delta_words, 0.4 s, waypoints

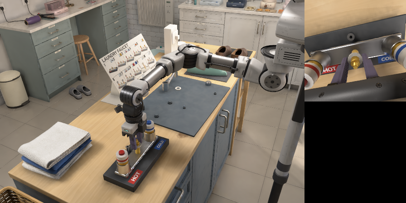R -100 740 854, 1 100 0, 47 -1 88, 32. Base. Camera 838, -3 54 84, 100 5 0

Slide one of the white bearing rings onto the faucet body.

R down 10 close 32 B500500500
